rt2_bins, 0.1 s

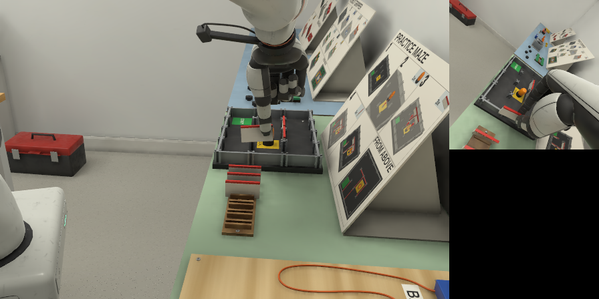R 588 107 110, 5 0 -100, 36 93 2, 0, tips 21 57 176, 24 77 178, 9 63 92, -14 59 81, -30 58 74. Camera 297 -704 442, 23 88 -41, 97 -24 1

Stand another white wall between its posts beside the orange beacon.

0 137 145 129 128 125 127 255 128 128 128 128 128 128 128 129 127 128 129 128 128 128 128
